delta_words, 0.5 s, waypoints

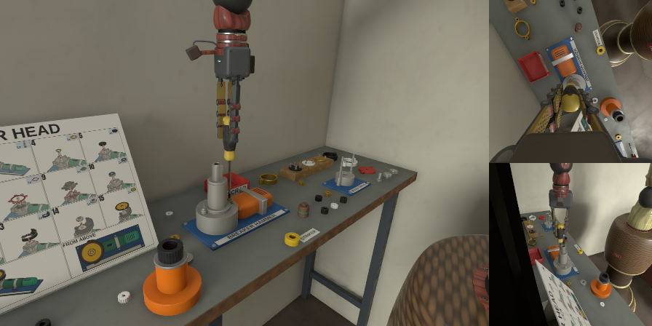R -26 181 665, 0 100 -1, 37 -1 -93, 31. Camera 411, 1 36 93, 100 -3 0

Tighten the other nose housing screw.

R right 1 down 3 tipaway 1 cw 33 close 9
